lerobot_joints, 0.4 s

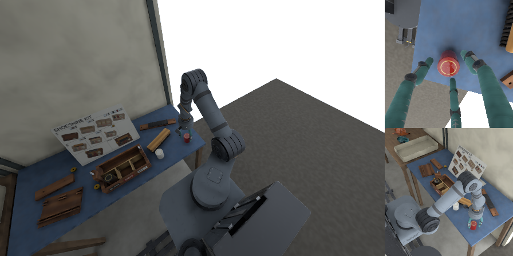R joints 64 -60 53 112 -5 17 22, 474 -162 64, 0 0 -100, 48 87 0, 76. Torso joints 852. Base. Camera 1 125 879, 50 -36 -79, -58 -81 0
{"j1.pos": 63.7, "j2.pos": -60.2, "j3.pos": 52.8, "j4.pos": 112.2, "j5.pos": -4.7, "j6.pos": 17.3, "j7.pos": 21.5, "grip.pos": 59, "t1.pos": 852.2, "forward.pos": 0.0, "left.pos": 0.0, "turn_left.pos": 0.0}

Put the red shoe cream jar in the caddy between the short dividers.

{"j1.pos": 63.8, "j2.pos": -60.3, "j3.pos": 52.9, "j4.pos": 112.2, "j5.pos": -4.7, "j6.pos": 17.0, "j7.pos": 21.6, "grip.pos": 34, "t1.pos": 852.2, "forward.pos": 0.0, "left.pos": 0.0, "turn_left.pos": 0.0}
